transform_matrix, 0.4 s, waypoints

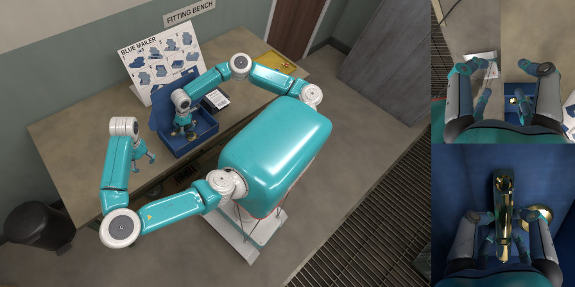R 441 94 857, 0 1 -100, -60 80 1, 31, tips 0 -21 123, 24 0 122, 0 24 123, -21 0 123. L 361 379 1019, 1 1 -100, 80 60 1, 68, tips 0 41 123, 40 0 123, 0 -40 123, -40 0 123. Base. Camera -107 496 1820, 33 -40 -85, -73 -69 3
right matrix: -0.798 -0.603 0.002 0.441 -0.603 0.798 0.009 0.094 -0.007 0.006 -1.000 0.857; gripper: 0.031; thumb: 0.000 -0.021 0.123; index: 0.024 0.000 0.122; middle: 0.000 0.024 0.123; ring: -0.021 0.000 0.123
left matrix: -0.605 0.797 0.007 0.361 0.797 0.604 0.011 0.379 0.004 0.012 -1.000 1.019; gripper: 0.068; thumb: 0.000 0.041 0.123; index: 0.040 0.000 0.123; middle: 0.000 -0.040 0.123; ring: -0.040 0.000 0.123
base: 0.000 0.000 0.000

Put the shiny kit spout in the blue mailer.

right matrix: -0.798 -0.603 0.004 0.441 -0.603 0.798 0.010 0.094 -0.009 0.006 -1.000 0.856; gripper: 0.038; thumb: 0.000 -0.025 0.122; index: 0.027 0.000 0.122; middle: 0.000 0.027 0.122; ring: -0.025 0.000 0.122
left matrix: -0.608 0.794 0.011 0.361 0.794 0.608 0.013 0.379 0.003 0.016 -1.000 1.020; gripper: 0.069; index: 0.041 0.000 0.124; middle: 0.000 -0.041 0.123; ring: -0.041 0.000 0.123
